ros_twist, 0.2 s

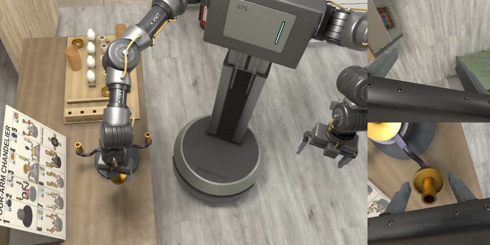R 652 -296 130, 0 0 -100, -18 98 0, 72. L 506 291 444, 0 0 -100, 0 100 0, 110. Base. Camera 1109 33 1369, -52 -13 -85, -34 94 6

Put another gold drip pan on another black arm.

right_twist: {linear: {x: -0.018, y: -0.011, z: 0.161}, angular: {x: 0.00, y: 0.00, z: 0.00}}
right_gripper: {position: 0.072}
left_twist: {linear: {x: 0.000, y: 0.000, z: 0.000}, angular: {x: 0.00, y: 0.00, z: 0.00}}
left_gripper: {position: 0.110}
cmd_vel: {linear: {x: 0.000, y: 0.000}, angular: {z: 0.00}}
